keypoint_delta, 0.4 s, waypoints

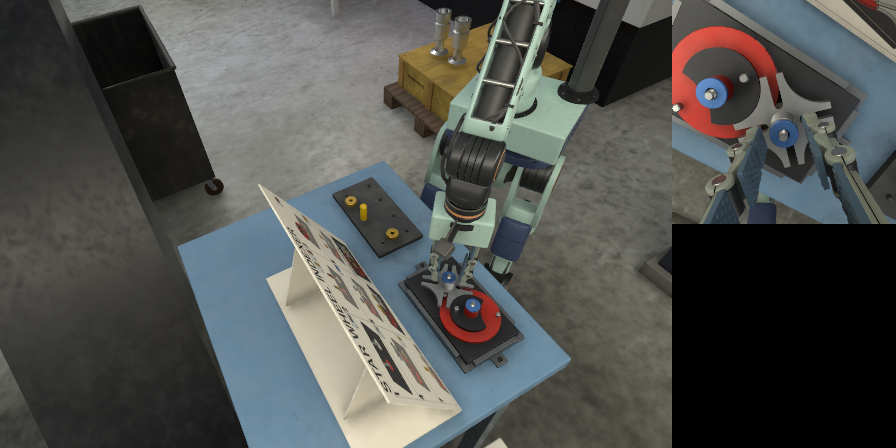R 167 693 465, 0 100 0, -96 0 27, 37. Base. Camera 1655, -5 76 65, 100 7 0

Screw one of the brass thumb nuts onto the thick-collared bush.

R500485502503500498494499499 B500500500
